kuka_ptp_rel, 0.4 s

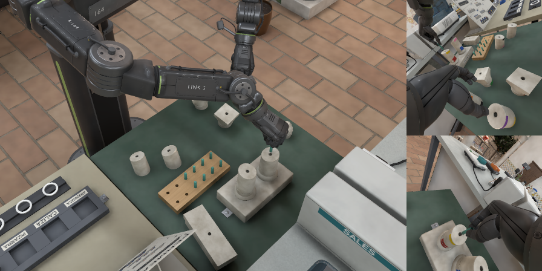R joints 82 10 -101 60 61 -45 47, 670 12 179, 3 1 -100, 95 32 3, 0, tips 13 28 105, 14 44 106, 6 38 53, -9 36 47, -18 35 42. L joints 70 68 -105 118 72 -27 9, 405 186 115, -14 -12 -98, -69 72 1, 61, tips 13 -2 105, 20 -76 105, 5 -76 106, -8 -34 55, -18 -33 50. Torso joints 755. Base. Camera 998 -637 1067, -42 48 -77, 76 66 0

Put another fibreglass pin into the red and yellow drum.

R: PTP_REL {A1 -0.07, A2 -0.06, A3 0.00, A4 -0.09, A5 -0.02, A6 0.03, A7 -0.01}
R: SET_thumb({thumb_x 2.1, thumb_y -0.4, thumb_z -0.3})
L: PTP_REL {A1 -2.76, A2 2.53, A3 -1.70, A4 -0.75, A5 2.46, A6 3.46, A7 -6.22}
L: GRIP(61.1)
